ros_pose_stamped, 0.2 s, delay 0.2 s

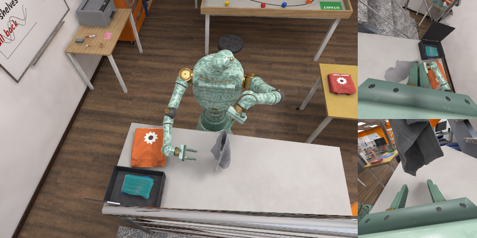R 603 -94 179, -6 97 -25, 100 7 0, 50. L 576 97 584, 58 -46 -67, -35 -88 31, 3. Base. Camera 1259 56 1766, -51 -18 -85, -19 98 -9
right_pose: {position: {x: 0.6032, y: -0.0943, z: 0.1786}, orientation: {x: -0.541, y: -0.576, z: -0.418, w: 0.448}}
right_gripper: {position: 0.0503}
left_pose: {position: {x: 0.5762, y: 0.0974, z: 0.5837}, orientation: {x: 0.907, y: -0.109, z: 0.345, w: 0.214}}
left_gripper: {position: 0.0025}
base: {forward: 0.0000, left: 0.0000, turn_left: 0.000}

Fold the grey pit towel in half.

right_pose: {position: {x: 0.6032, y: -0.0945, z: 0.1786}, orientation: {x: -0.541, y: -0.576, z: -0.418, w: 0.448}}
left_pose: {position: {x: 0.5759, y: 0.0967, z: 0.5840}, orientation: {x: 0.907, y: -0.110, z: 0.346, w: 0.214}}
left_gripper: {position: 0.0003}
base: {forward: 0.0000, left: -0.0002, turn_left: 0.000}
